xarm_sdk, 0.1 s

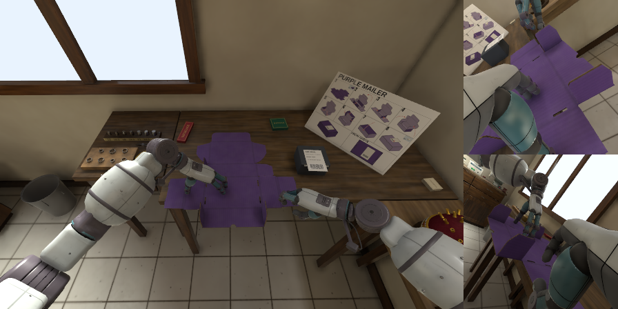R 474 -207 48, 29 42 -86, 43 74 51, 20, tips 25 30 134, 25 86 135, 9 55 93. L 561 105 21, 1 -2 -100, -3 100 -2, 119, tips 21 14 151, 30 -130 153, 6 -131 154. Base. Head 0 49. Camera 129 0 728, 66 0 -75, 0 -100 0
right.set_servo_cartesian([473.7, -207.1, 48.0, 149.3, 1.7, 148.9])
right.set_gripper_position(143)
right.move_thumb(24.5, 30.0, 133.6)
right.move_index(25.3, 86.2, 135.1)
right.move_middle(8.9, 54.7, 92.6)
left.set_servo_cartesian([561.1, 105.4, 20.8, -178.9, 0.7, -178.3])
left.set_gripper_position(850)
left.move_thumb(21.2, 13.6, 151.5)
left.move_index(29.8, -130.0, 153.1)
left.move_middle(5.6, -131.2, 154.3)
base.move(0.0, 0.0, 0.0)
head.move(-0.1, 48.6)

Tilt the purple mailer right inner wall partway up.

right.set_servo_cartesian([482.8, -229.9, 11.3, 141.0, 0.3, 138.7])
right.set_gripper_position(144)
right.move_thumb(23.9, 30.4, 133.3)
right.move_index(24.6, 85.7, 135.3)
right.move_middle(8.8, 54.5, 93.3)
left.set_servo_cartesian([560.1, 108.8, 12.7, -181.5, 0.0, -178.4])
left.set_gripper_position(777)
left.move_thumb(21.9, 13.0, 151.8)
left.move_index(29.8, -130.1, 153.1)
left.move_middle(6.3, -120.8, 156.4)
base.move(-0.2, 0.0, 0.0)
